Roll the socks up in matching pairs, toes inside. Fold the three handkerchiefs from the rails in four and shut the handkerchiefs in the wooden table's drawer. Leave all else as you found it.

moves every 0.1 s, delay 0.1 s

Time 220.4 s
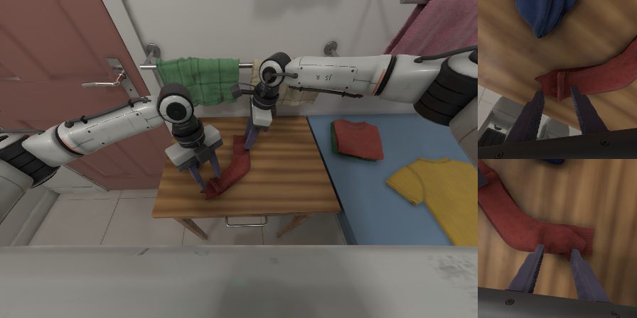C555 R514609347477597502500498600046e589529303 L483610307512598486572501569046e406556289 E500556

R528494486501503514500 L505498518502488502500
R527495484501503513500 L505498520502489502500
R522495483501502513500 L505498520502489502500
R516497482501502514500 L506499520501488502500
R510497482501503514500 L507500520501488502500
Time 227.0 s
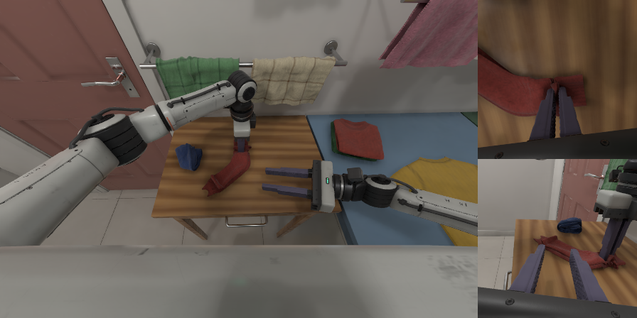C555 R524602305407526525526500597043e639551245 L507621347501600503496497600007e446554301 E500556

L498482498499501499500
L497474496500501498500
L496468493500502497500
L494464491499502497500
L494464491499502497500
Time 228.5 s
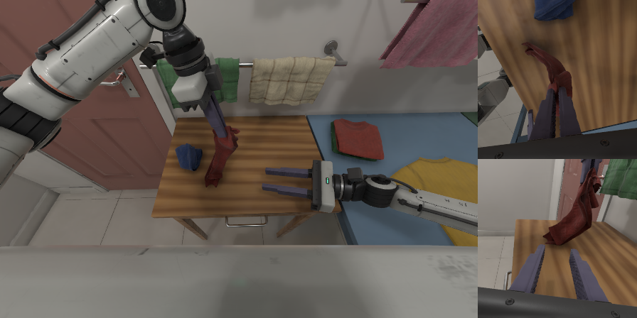C555 R524602305407526525526500597043e639552245 L494574325526597497512500599007e415540298 E500556

L490478484498504494500
L490479485498504494500
L491480486498504494500e482491491
L493483488499504494500e483488491
L494486490499503495500e486492492
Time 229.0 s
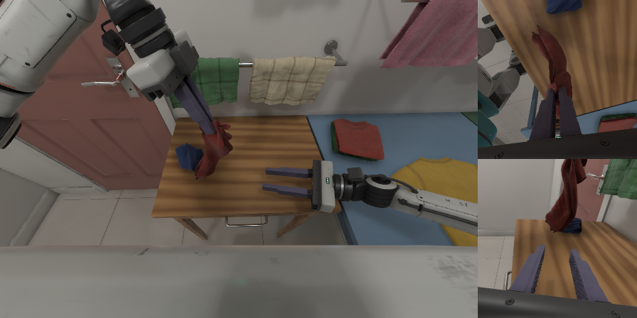C555 R524602305407526525526500597043e639551245 L489563317537593492519501598007e405536293 E500556

L495490494499502497500
L497494496499502498500
L499497498
hold
hold
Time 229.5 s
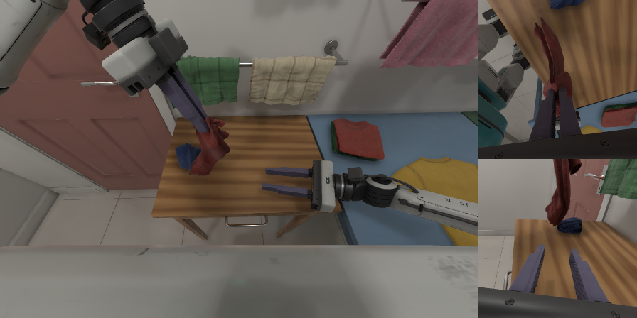C555 R524602305407526525526500597043e639551245 L487558314541591490522501597007e401533291 E500556

hold
hold
hold
hold
hold
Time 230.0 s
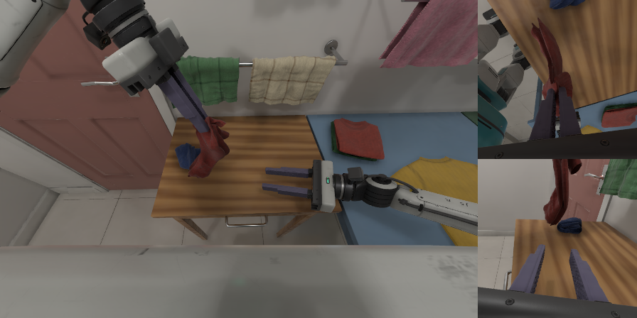C555 R524602305407526525526500597043e639551245 L487558314541591490522501597007e401533291 E500556

hold
hold
hold
hold
hold
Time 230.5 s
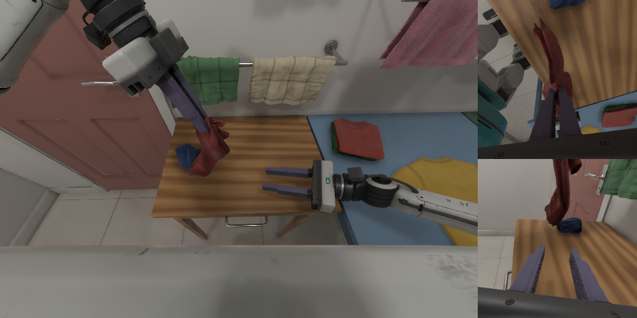C555 R524602305407526525526500597043e639551245 L487558314541591490522501597007e401533291 E500556

hold
R497499500500500501503 L499498500500500499500
R493497501500500502505 L498497500500500497500
R489496501501499503500 L497495500499500495500
R486495501501499503500 L496493500499500494500
R484495502501499503500 L496492501499500494500
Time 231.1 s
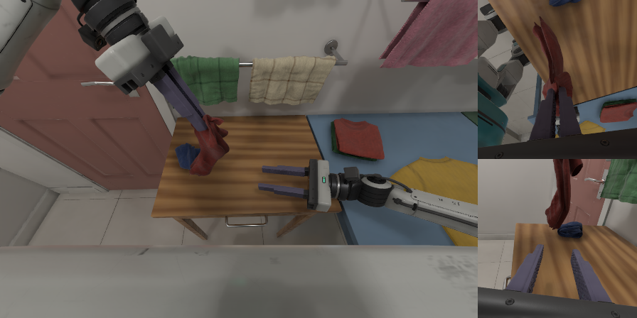C555 R521600306406523524525501597048e638553246 L486557314545588489522500597007e399534290 E500556

R484494502501499503504 L496493501498500495500
R485495501501499504500 L496493501498500495500
R485495501501499504500 L497493501499499494500
R485494501501499504500 L497492500499499494500
R485494502501499503505 L496492500499500494500
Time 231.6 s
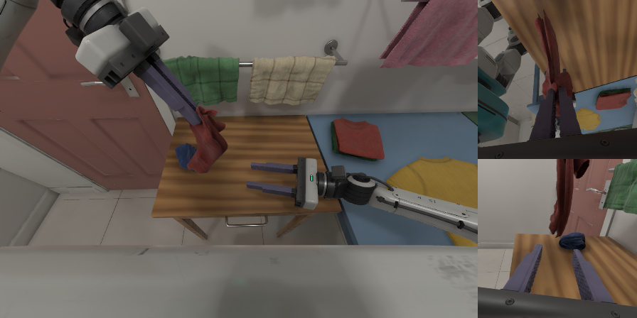C555 R512597306404516522523500597052e634560250 L484553315555583488521500598007e395536286 E500556

R485495502501500503500 L496493500499500494500
R484495502501500504500 L495493501499500494500
R484494501501499504500 L496492501498500494500
R485495501501499503503 L497492501498500495500
R489496501501499502500 L497494500499500496500
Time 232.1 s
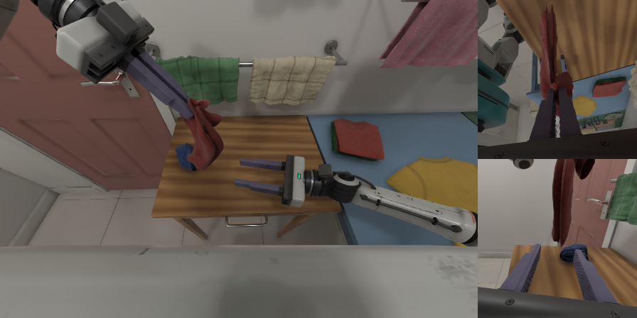C555 R503594307403509521521500598060e630566253 L482548315564576486521500598007e392538283 E500556

R492497500500499502500 L497496500500499497500
R495498500 L499498500500500498500
hold
hold
hold
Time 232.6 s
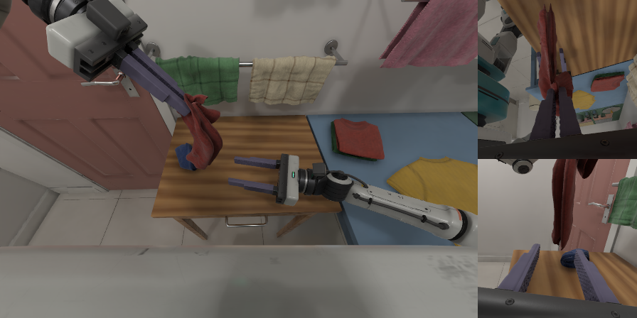C555 R500593307402507520520500598060e627569255 L481547315567573486521500598007e391539281 E500556

hold
hold
hold
hold
hold
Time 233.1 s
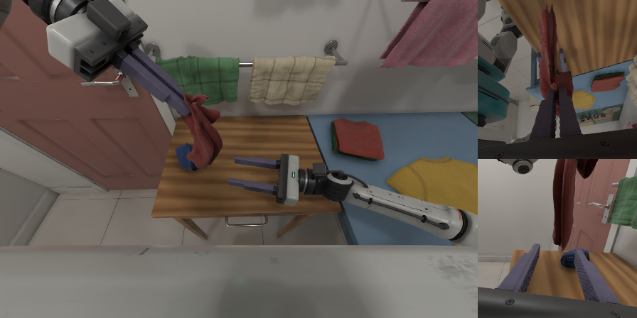C555 R500593307402507520520500598060e627569255 L481547315567573486521500598007e391539281 E500556

hold
hold
hold
R485499503
R469499507501500501500
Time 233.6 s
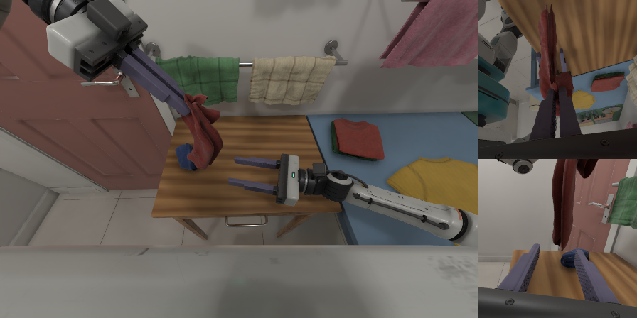C555 R500593308402507521521500598060e627569255 L481547315567573486521500598007e391539281 E500556

R464499508
R467499507500501500497
R471498507500501500500
R472499507
R472500507
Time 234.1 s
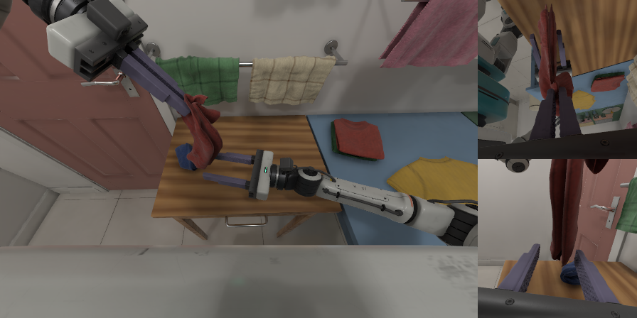C555 R482592311402505521521500598058e616576266 L481547315567573486521500598007e391539281 E500556

R473500506500500500488
R478500505
R484500504
R492500502
hold
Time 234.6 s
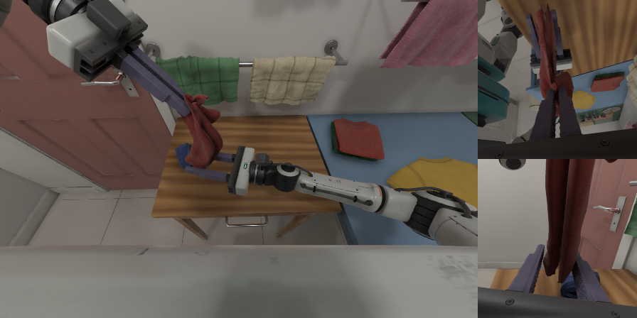C555 R470592314402505521521500598045e606578273 L481547315567573486521500598007e391539281 E500556

R500500500
R500500500500500500485
hold
hold
hold
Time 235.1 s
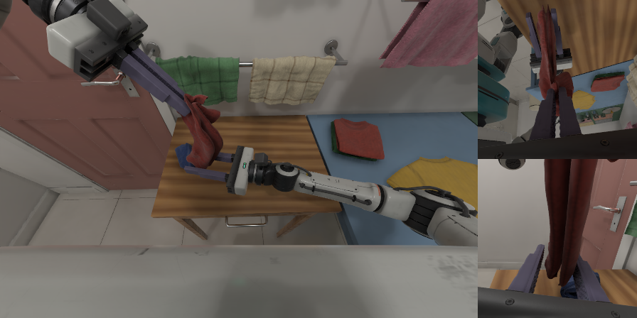C555 R469592314402505521521500598045e605578274 L481547315567573486521500598007e391539281 E500556

hold
hold
R500500500500500500485
hold
R500500500500500500485
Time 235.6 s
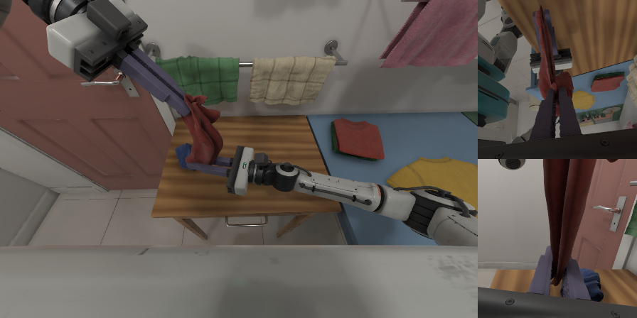C555 R469592314402505521521500598015e605578274 L481547315567573486521500598007e391539281 E500556

hold
hold
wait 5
R501499500493500502500
R501498500485501504500
R501498500482501504500
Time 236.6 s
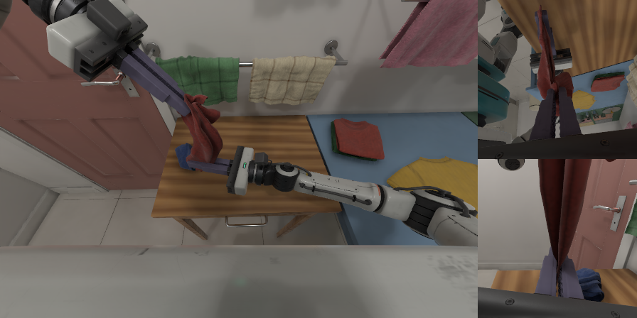C555 R469592314402505521521504598004e605578274 L481547315567573486521500598007e391539281 E500556

R501498499482501504500
R501498500482501504500
R501498500482501504500
R501498500482501504500
R501498500483501504500
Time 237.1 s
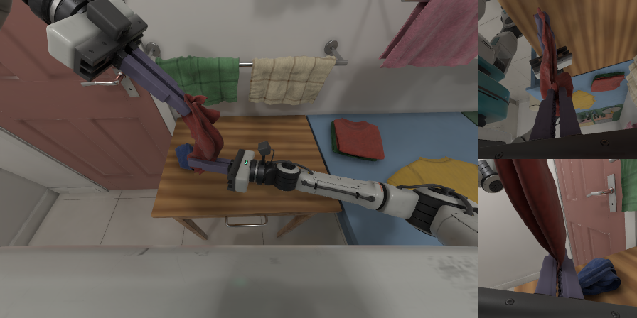C555 R470591314402505521521535591004e606577275 L481547315567573486521500598007e391539281 E500556

R501498500483501504500
R501498500482501504500
R501499499482501504500
R501499499483500504500
R501498500483501504500
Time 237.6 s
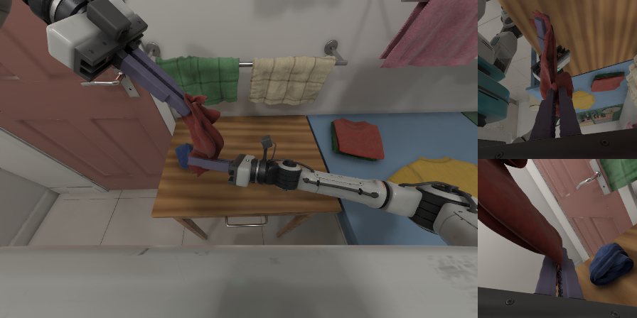C555 R471590314402505521519567572004e607576275 L481547315567573486521500598007e391539281 E500556

R501498501482501504500
R501497500482501504500
R501497500482501504500
R501498499483501504500
R501499499483501504500
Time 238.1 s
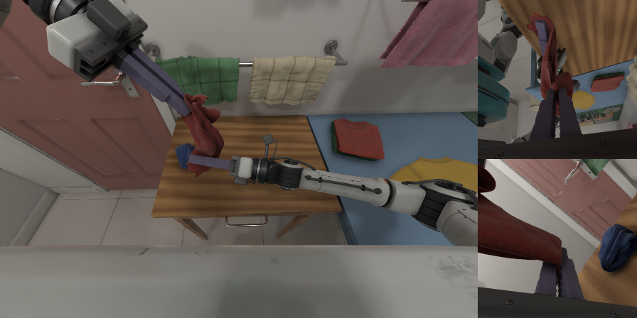C555 R471589314402505521514588545004e608574276 L481547315567573486521500598007e391539281 E500556

R501498500482500504500
R501498500482500504500
R501498500483501504500
R501498500483501504500
R501498500482501503500
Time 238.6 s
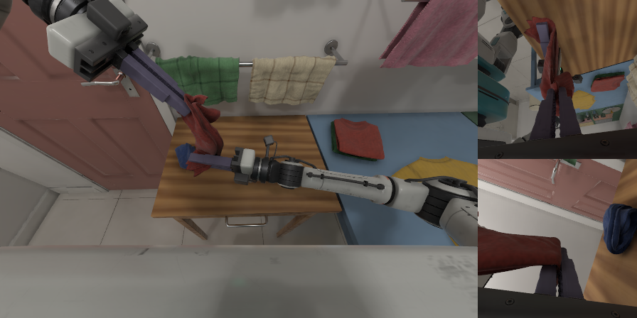C555 R472588313402505520508599514004e608573277 L481547315567573486521500598007e391539281 E500556

R501498500482501503500
R501499500483501504500
R501498500483501504500e501495502
R501498500482501504500
R501498499482501504500
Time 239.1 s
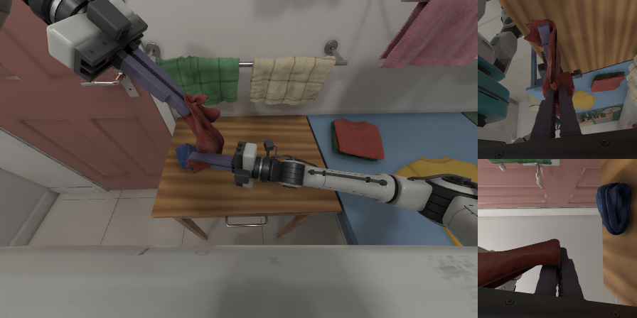C555 R472587314402505521501598480004e609571278 L481547315567573486521500598007e391539281 E500556

R501499499482501504500
R501498500483501504500
R501498500483501504500
R501498500482500504500
R501498500482500504500
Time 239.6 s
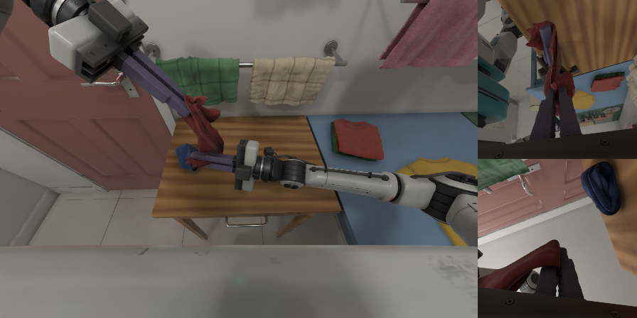C555 R473586313402505521493586449004e610570278 L481548315567573486521500598007e391539281 E500556

R502498500482501504500
R501498499482501504500
R501499500483501504500
R501499500483501504500
R501499500483501503500
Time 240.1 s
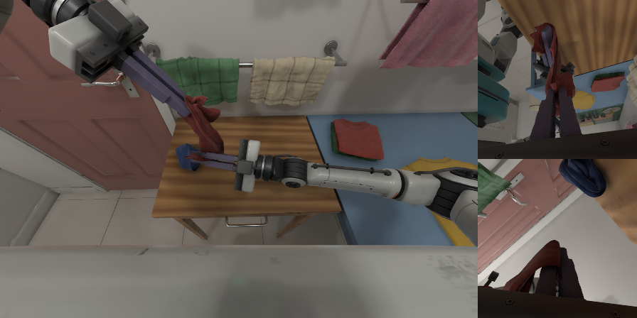C555 R473585313402505520487564424004e610567280 L481548315567573486521500598007e391539281 E500556

R501499500489501502500
hold
hold
hold
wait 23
R501499500492500502500
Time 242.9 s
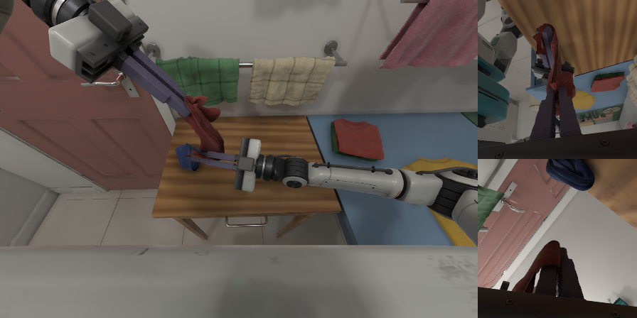C555 R474584313402505521484550415004e611567280 L481548315567573486521500598007e391539281 E500556

R501498500485500504500
R501497500482501504500
R501497500482501504500
R501497499482501504500
R501497500482501504500e502492504
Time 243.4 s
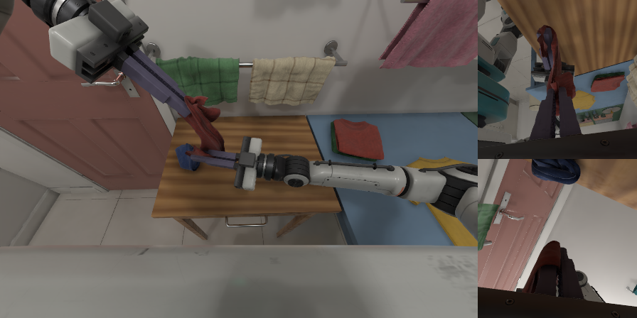C555 R474583313402505521482527406004e611565281 L481548315567573486521500598007e391539281 E500556

R502496500482501504500
R502497500482501504500
R501497499482501504500
R501497499483501504500
R501497500483501504500
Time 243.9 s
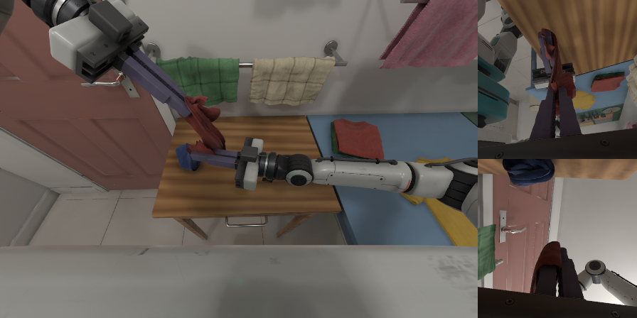C555 R475581313402505521479493402004e612562282 L481548315567573486521500598007e391539281 E500556

R501497500482501504500
R501497500482500504500
R502497500482500504500
R501497500482501504500
R501497499482501504500
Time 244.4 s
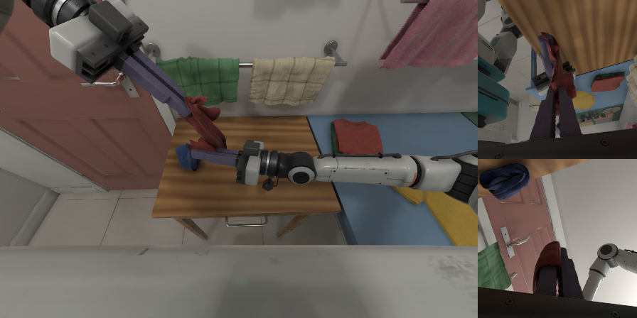C555 R475579313402505520480460411004e613557284 L481548315567573486521500598007e391539281 E500556

R501497499482501504500
R501497499482501504500
R501497499482501504500
R501498499482501504500e501491504
R501498499483501504500
